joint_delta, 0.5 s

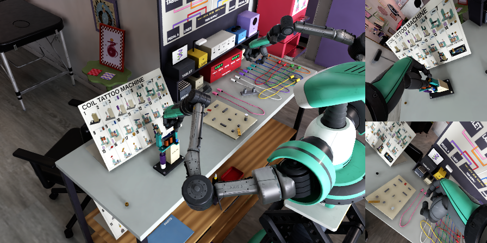R joints -16 115 46 111 103 -68 30, 476 -264 1199, 0 1 -100, 98 18 0, 5, tips 18 33 106, 18 62 108, 7 43 74, -10 40 66, -21 39 60. L joints 77 48 -54 110 50 -95 57, 544 193 1085, 4 1 -100, -99 -17 -4, 0, tips 6 -38 126, 24 -54 126, 7 -44 75, -10 -41 67, -21 -40 60. Torso joints 274. Base. Camera -125 922 1950, 50 -58 -65, -76 -65 0

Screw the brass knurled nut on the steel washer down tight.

Rt500500500i500500500m500501500r500501499l501500499 L500500500499500501499508t508508499i493490500m500500500r500500500l499500499 B500500500
